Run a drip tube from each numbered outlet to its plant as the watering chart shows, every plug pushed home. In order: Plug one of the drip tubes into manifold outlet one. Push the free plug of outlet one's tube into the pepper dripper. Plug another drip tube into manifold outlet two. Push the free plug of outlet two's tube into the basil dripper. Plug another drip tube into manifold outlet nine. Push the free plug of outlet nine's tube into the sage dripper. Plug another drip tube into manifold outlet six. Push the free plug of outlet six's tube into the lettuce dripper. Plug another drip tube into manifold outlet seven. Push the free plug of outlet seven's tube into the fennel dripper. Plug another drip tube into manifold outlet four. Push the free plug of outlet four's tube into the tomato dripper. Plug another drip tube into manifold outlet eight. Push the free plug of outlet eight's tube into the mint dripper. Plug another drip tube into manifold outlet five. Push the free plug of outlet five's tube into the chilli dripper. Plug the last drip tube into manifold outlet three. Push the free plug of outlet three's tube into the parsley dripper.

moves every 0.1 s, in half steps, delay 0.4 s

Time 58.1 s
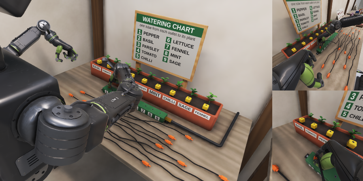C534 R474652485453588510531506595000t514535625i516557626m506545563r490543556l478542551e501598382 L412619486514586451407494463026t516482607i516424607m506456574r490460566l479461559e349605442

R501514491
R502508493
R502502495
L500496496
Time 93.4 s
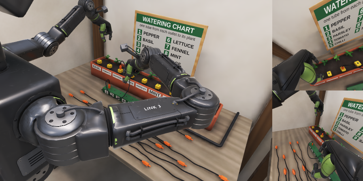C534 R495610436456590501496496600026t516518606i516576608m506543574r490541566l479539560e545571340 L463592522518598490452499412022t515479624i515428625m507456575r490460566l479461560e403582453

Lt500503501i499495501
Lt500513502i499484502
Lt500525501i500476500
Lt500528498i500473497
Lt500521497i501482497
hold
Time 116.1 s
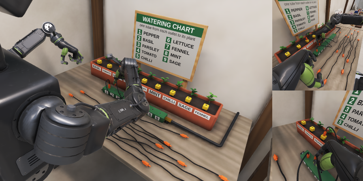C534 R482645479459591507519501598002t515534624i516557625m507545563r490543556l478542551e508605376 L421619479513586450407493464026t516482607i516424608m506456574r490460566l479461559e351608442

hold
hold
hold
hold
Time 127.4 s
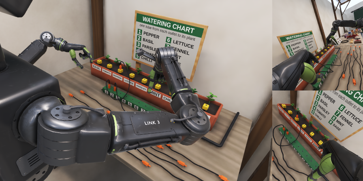C534 R534618431484599496530508595070t515488623i515601625m506543574r490540566l478540559e546587334 L447607465558577474419555482025t515481624i515426625m506457575r489460566l478461559e356627430

R571518423495506491500 L510494492505502492500
R566520427495506491500 Lr500500501l500500501
R559526432493504494500 L499498498499500498500t500501500
R543542451496504495500
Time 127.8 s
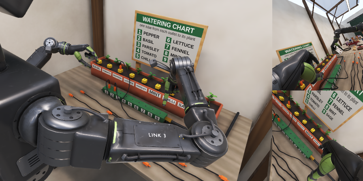C534 R550622413490599492535511593070t515488623i515601625m506543574r490540566l478540559e549586317 L456603460572566480431572492017t515476624i516431625m506457573r490460565l479461559e363633426

R527560470 L497498499
R511576485
R502580495e497516497
R497572499e497516503
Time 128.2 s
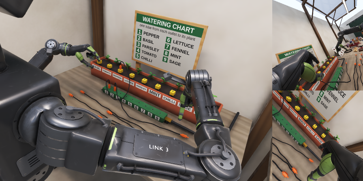C534 R564628397494599488539513591070t515488623i515601625m506543574r490540566l478540559e548587305 L457603459574565480433574493022t515479625i515428626m506457574r490460566l479461560e364634426

R497554499499500498500
R497534499
R497514499
R498502501
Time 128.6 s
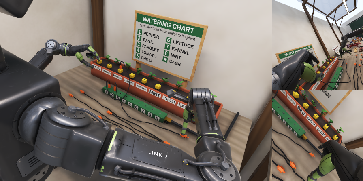C534 R567645395495599488540513591070t515488623i515601625m506543574r490540566l478540559e548591303 L457603459574565480433574493022t515479625i515428626m506457574r490460566l479461560e363634426

hold
hold
hold
hold
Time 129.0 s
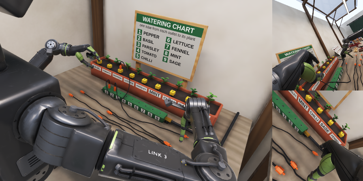C534 R567651395495599488540513591070t515488623i515601625m506543574r490540566l478540559e547592304 L457603459574565480433574493022t515479625i515428626m506457574r490460566l479461560e363634426

hold
R496496501 L496498501
hold
hold
R497498499
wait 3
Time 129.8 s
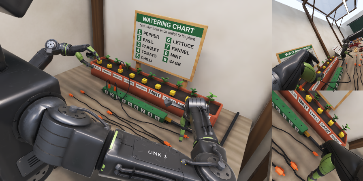C534 R566651395496599488540513591070t515488623i515601625m506543574r490540566l478540559e547593304 L456603460574565480433574493022t515479625i515428626m506457574r490460566l479461560e363634426

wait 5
R499500498
R503510497500502500500
R506522493
R506530493500502500500
R504534494
R501532497
R499526498498500501500
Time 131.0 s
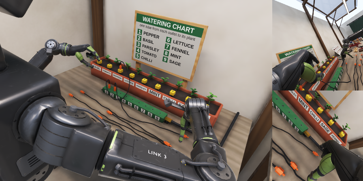C534 R567653395495599488540513591070t515488623i515601625m506543574r490540566l478540559e547593304 L456603460574565480433574493022t515479625i515428626m506457574r490460566l479461560e363634426

R496514495496500501500
R492504490493500503500
R489498483491500504500
R486496475493500503500
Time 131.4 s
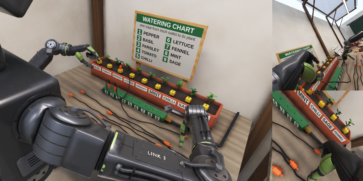C534 R568661394495599487541514590070t515488623i515601625m506543574r490540566l478540559e546596305 L456603459574565480433574493022t515479625i515428626m506457574r490460566l479461560e363634426

R482496471
R479496469i500506498
R481494469
R485492472i500504499
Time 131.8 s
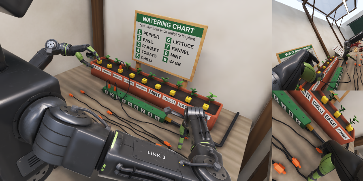C534 R567662391493598482540519589070t515488623i515601625m506543574r490540566l478540559e546595304 L456603460574565480433574493022t515479625i515428626m506457574r490460566l479461560e363634426

R488482479
R491476488
R494478496
R499482498
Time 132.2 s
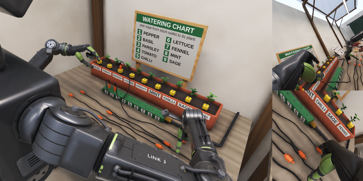C534 R563661384492598481541520589072t515488623i515606623m506543574r490540566l478540559e546593297 L456603459574565480433574493022t515479625i515428626m506457574r490460566l479461560e363634426

hold
hold
hold
hold
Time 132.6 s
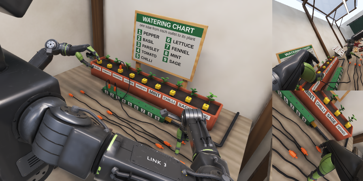C534 R561657382492598481541520589072t515488623i515606624m506543574r490540566l478540559e546592295 L456603459574565480433574493022t515479625i515428626m506457574r490460566l479461560e363634426

hold
hold
Rt500508502i500492502
Rt500516501i500483500
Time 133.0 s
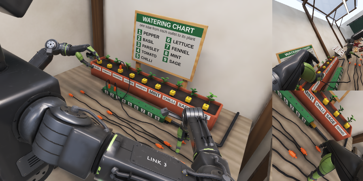C534 R562657382492598481540520589072t515488623i515606623m506543574r490540566l478540559e546591295 L456603460574565480433574493022t515479625i515428626m506457574r490460566l479461560e363634426

Rt500516499i500484498
Rt500512496i500488493
Rt500509490i501487483
Rt501511484i501489485
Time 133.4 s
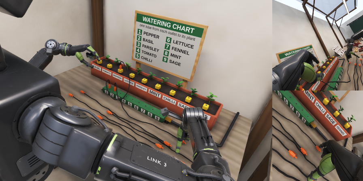C534 R562657382492598481540520589066t515491624i515602625m506543574r490540566l478540559e546591295 L456603459574565480433574493022t515479625i515428626m506457574r490460566l479461560e363634426

Rt501510486i500495492
Rt500504492i500498498
Rt500503497
Rt500500502i501496498
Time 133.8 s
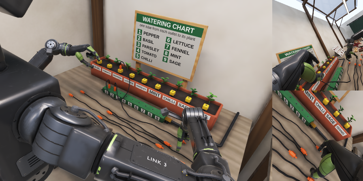C534 R562657382492598481540520589037t515509618i515580613m506543574r490540566l478540559e546591295 L456603459574565480433574493022t515479625i515428626m506457574r490460566l479461560e363634426

Rt500502499i500499499
hold
R498496501
R498494501502500499500
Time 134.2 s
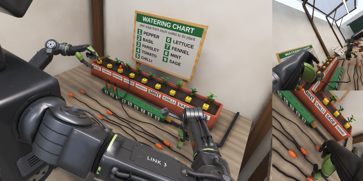C534 R562657382492598481540520589027t516517608i516575607m506543574r490540566l478540559e546591295 L456603459574565480433574493022t515479625i515428626m506457574r490460566l479461560e363634426

R499490503504500499500
R502480506511500496500
R506468510518500491500
R508476510520500490500
R506492510519500493500
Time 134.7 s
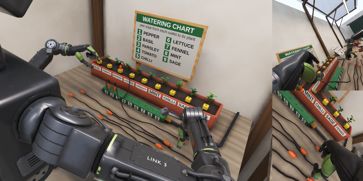C534 R562656383493598482541519589026t516518606i516575607m506543574r490540566l478540559e546591295 L456603460574565480433574493022t515479625i515428626m506457574r490460566l479461560e363634426

R503514507513500495500 L497500499
R501530504
R500526500
R500512500
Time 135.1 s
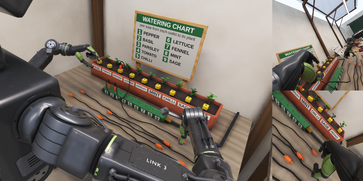C534 R564652386499600496541504591026t516518606i516575607m506543574r490540566l478540559e545590291 L456603459574565480433574493022t515479625i515428626m506457574r490460566l479461560e363634426

hold
hold
hold
R505510509502508499500t501504500i501495500
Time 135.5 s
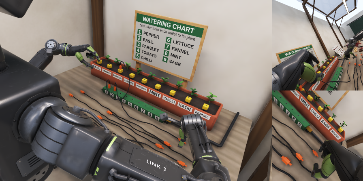C534 R564657387500600498541502591026t516518606i516575607m506543574r490540566l478540559e545592291 L456603460574565480433574493022t515479625i515428626m506457574r490460566l479461560e363634426

R514520518502514499500
R518528525500518500500t501504500e503520535
R521532526499522498500i500495500
R515532518499524498500t500502500
R505528509500524500500t499498500i500495500
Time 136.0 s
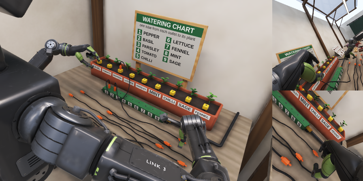C534 R565659388500600499545501589024t516520606i517573607m506543574r490540566l478540559e545594294 L456603459574565480433574493022t515479625i515428626m506457574r490460566l479461560e363634426

R501518502500520500500t499496500i500495500
R500512500501514497500i501495500
Ri500495500
R497500499500502500500t500499500i500496500
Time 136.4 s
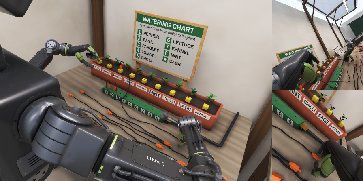C534 R569666392500600498559501581017t517523606i517567607m506543574r490540566l478540559e545599300 L456603460574565480433574493022t515479625i515428626m506457574r490460566l479461560e363634426

Ri500496500
Ri500496500
Ri500496501
Ri500496501
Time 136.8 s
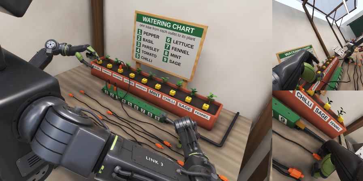C534 R570669393501600499566500575018t516519606i518562607m506543574r490540566l478540559e544600301 L456603459574565480433574493022t515479625i515428626m506457574r490460566l479461560e363634426

Ri500496500
Ri500495500
Ri500495500
Ri500496500
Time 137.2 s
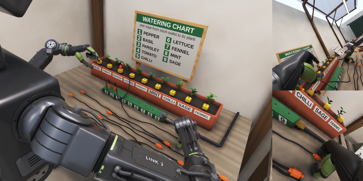C534 R570669393500600499566501575017t516519606i518558608m506543574r490540566l478540559e544600301 L456603459574565480433574493022t515479625i515428626m506457574r490460566l479461560e363634426

Rt500503500i500498499r500500499
Rt501507499i501496497m500500497r500500497l501500498
Rt501509498i501494496
Rt501508498i501494497m500500497r500500497l501501497
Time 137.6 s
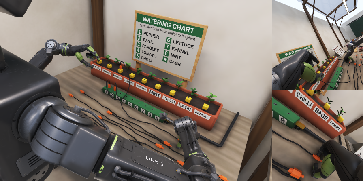C534 R570669393500600499566501575014t516519606i519553608m506543574r490540566l478540559e544600301 L456603460574565480433574493022t515479625i515428626m506457574r490460566l479461560e363634426

Rt501506499i501494498m500500497r500500497
Rt500505499i501493498m500500497r500500497l500500498
Rm500500497r500500497l500500498
Ri501492496m500500497r500500497l500500498
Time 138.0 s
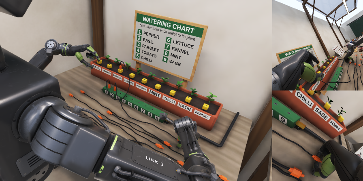C534 R569669393500600499566501575006t517526605i520550606m506543571r490540564l479540558e544601301 L456603459574565480433574493022t515479625i515428626m506457574r490460566l479461560e363634426

Rm500500497l500501498
Rt501503498m500500497r500501497l500501498
hold
Rm500501498l500501498
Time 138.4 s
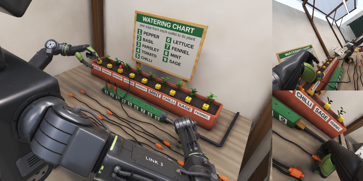C534 R570669393500600499566501575003t517529606i521551608m506543568r490540560l479540555e544600301 L456603459574565480433574493022t515479625i515428626m506457574r490460566l479461560e363634426

hold
Rm500501498r499501499
hold
hold
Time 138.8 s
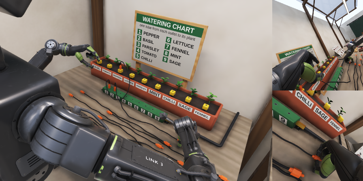C534 R570669393500600499566501575004t517529606i521551608m506544564r490541557l478542552e544600301 L456603459574565480433574493022t515479625i515428626m506457574r490460566l479461560e363634426

R498494501i500492494r500502499
R496486501
R487468505501496504500
R476450509501490508500
R460432518502484512500
R447422525503480514500
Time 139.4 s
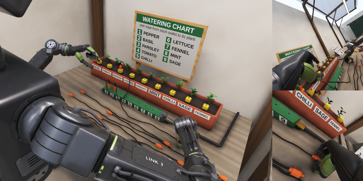C534 R569668393500600499566501575004t517529606i520551608m506545562r490543556l478542551e544600301 L456603460574565480433574493022t515479625i515428626m506457574r490460566l479461560e363634426

R437424531502476516500
R430432534503476518500
R421442539504476520500e507490529
R415454540504474520500
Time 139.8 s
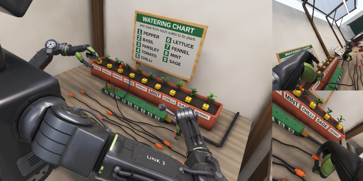C534 R561654397492600500557504582004t517529606i520551608m506545562r490543556l478542551e546596301 L456603459574565480433574493022t515479625i515428626m506457574r490460566l479461560e363634426

R410462544504474520500
R408466545503476518500
R408466545503476518500
R408468545504476520500
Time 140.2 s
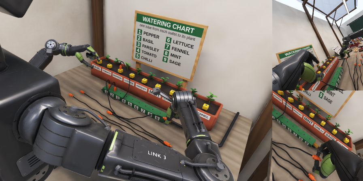C534 R544642406478597500539509591004t517529606i520551608m506545562r490543556l478542551e547594307 L456603460574565480433574493022t515479625i515428626m506457574r490460566l479461560e363634426

R408468545504476520500
R408468545503476518500
R409466546505476517500e486504568
R408468545505478519500t501502499i501491494
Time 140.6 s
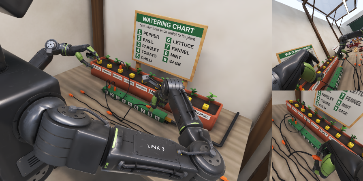C534 R523635416464593496520512597004t517529606i520551608m506545562r490543556l478542551e546597319 L456603460574565480433574493022t515479625i515428626m506457574r490460566l479461560e363634426

R408468545504478520500
R408468545503476518500 L500498496
R406466545505476517500 L503498486
R408468545505476519500 L505500474
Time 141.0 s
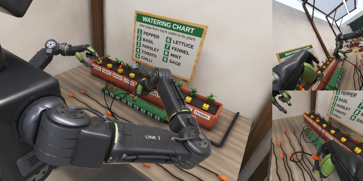C534 R503628426453588492501510599004t517529606i520551608m506545562r490543556l478542551e543598333 L456603460574565480433574493022t515479625i515428626m506457574r490460566l479461560e363633426

R413470542505478517500 L510504460
R422472537504480516500 L515508449
R442478527502486512500 L517506450
R465486516501492508500e479496530 L514506460
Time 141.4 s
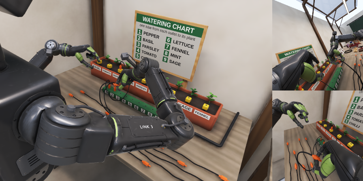C534 R482621436443580484481506598004t518529607i519551607m506545562r490543556l478542551e536600350 L457603457574565480433574493022t515479625i515428626m506457574r490460566l479461560e363634425

R484492504501496504500e492494514 L511504474
L507502484
R501498497
hold
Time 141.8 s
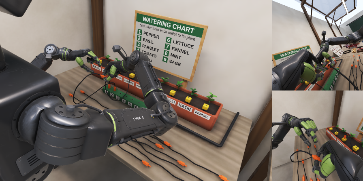C534 R469617443438575478469503595004t518529607i519551607m506545562r490543556l478542551e528600361 L460605448574565480433574493022t515479625i515428626m506457574r490460566l479461560e362637420

hold
hold
hold
hold
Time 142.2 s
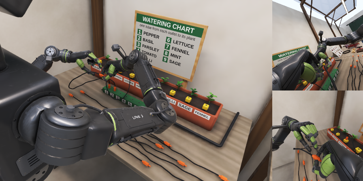C534 R468617443438575478469502595004t518528607i519551607m506545562r490543556l478542551e528600361 L461606446574565480433574493022t515479625i515428626m506457574r490460566l479461560e362638420

R502498495 L503498497
hold
hold
L500496496
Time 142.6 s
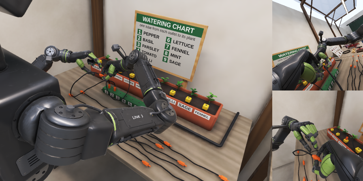C534 R468617443438575478469502595004t518528607i519551607m506545562r490543556l478542551e528600361 L461606446574565480433574493022t515479625i515428626m506457574r490460566l479461560e362638420

hold
Rt499502498i502490493
hold
hold
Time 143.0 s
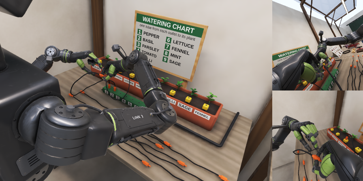C534 R469617443438575478469502595004t518528607i519551607m506545562r490543556l478542551e528600361 L461606446574565480433574493022t515479625i515428626m506457574r490460566l479461560e362638420

hold
hold
hold
hold
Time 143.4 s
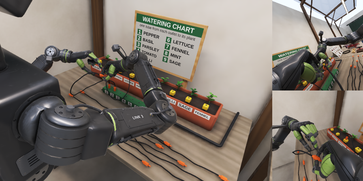C534 R469617443438575478469502595005t517528607i520550607m506545562r490543556l478542551e528600361 L461606446574565480433574493022t515479625i515428626m506457574r490460566l479461560e362638420

hold
hold
hold
hold
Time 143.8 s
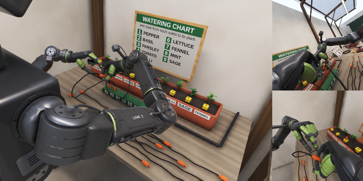C534 R469617443438575478469502595005t516528607i520550607m506545562r490543556l478542551e528600361 L461606446574565480433574493022t515479625i515428626m506457574r490460566l479461560e362638420

hold
hold
L509504490507506502500t500497500i500504500
L517508483516512502500t500494500i500507500
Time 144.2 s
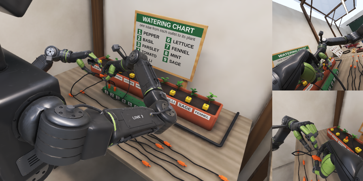C534 R469617443438575478469502595005t516528607i520550607m506545562r490543556l478542551e528600361 L461606446574565480433574493022t515479625i515428626m506457574r490460566l479461560e362638420

L522512479523518504500
L524512480526522505500t500495500
L521510488523520504500t500497499i500505499
L512506493519514504500t500492498i501509497m500500498r500500498l500500498
